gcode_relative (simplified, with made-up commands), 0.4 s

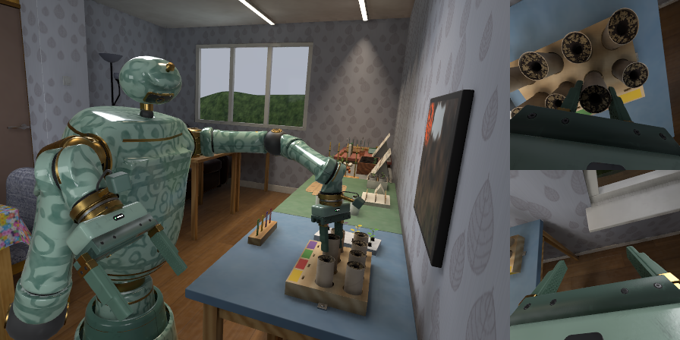R 455 -408 242, 71 1 -70, 0 -100 -1, 110. L 637 134 118, 13 -8 -99, -57 -82 -1, 44. Base. Camera 730 -740 502, -36 91 -20, 93 37 5

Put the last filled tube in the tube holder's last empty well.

T2 G91 G1 X0.3 Y-0.3 Z-28.2 A0.0 B0.0 C0.0 S41.2
